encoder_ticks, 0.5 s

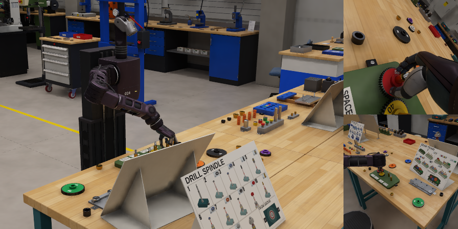R joints 93 50 -119 117 -133 38 -125, 467 -104 906, -2 1 -100, 82 58 -1, 37, tips 12 14 104, 20 64 106, 5 64 106, -9 35 50, -18 33 46. Torso joints 690. Base. Camera 1746 -1628 1671, -61 74 -29, 77 64 2
3105,2615,695,3384,534,2481,630,37,12,14,104,20,64,106,5,64,106,-9,35,50,-18,33,46,690,0,0,2048

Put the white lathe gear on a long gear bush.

3218,2619,687,3421,656,2510,589,41,13,12,104,20,66,106,5,67,106,-9,35,55,-18,34,49,692,0,0,2048
